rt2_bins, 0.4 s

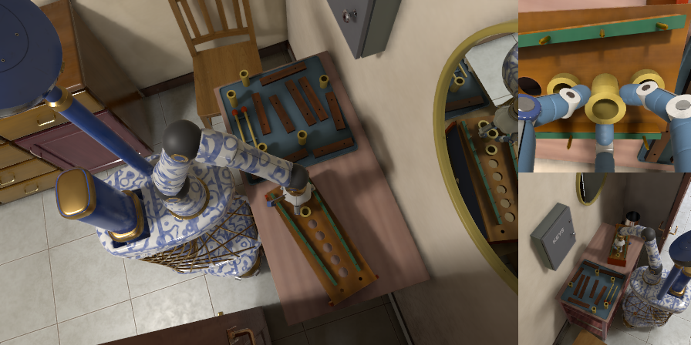R 426 -136 168, 2 1 -100, 34 94 2, 31, tips 0 -22 146, 20 12 146, -21 12 146. Base. Camera 341 -434 1400, -1 33 -94, 95 -29 -11

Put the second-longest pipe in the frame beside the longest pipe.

0 128 128 108 128 128 128 226 128 128 128 128 128 128 128 128 128 128 128 128
